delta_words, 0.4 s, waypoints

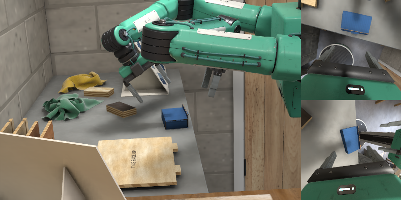R -16 461 1583, 53 85 4, 84 -53 7, 100. L 164 470 1589, -30 95 -3, -8 0 100, 100. Base. Camera 582, -2 30 95, 100 6 0

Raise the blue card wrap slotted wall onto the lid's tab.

done
